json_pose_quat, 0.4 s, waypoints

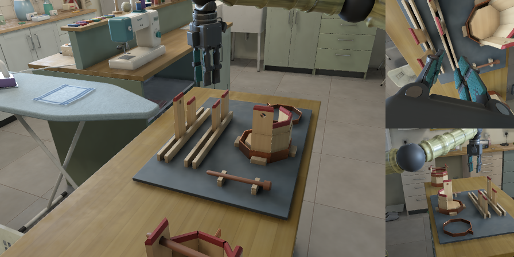R 870 -281 243, -1 0 -100, -72 69 1, 34. Camera 670 530 532, 26 -84 -48, -96 -27 -5
{"arm": {"position": [0.870, -0.281, 0.243], "rotation": [0.004, 0.392, -0.920, -0.004], "gripper": 0.034}}

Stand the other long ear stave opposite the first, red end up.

{"arm": {"position": [0.955, -0.290, 0.217], "rotation": [-0.002, 0.624, -0.781, -0.001]}}
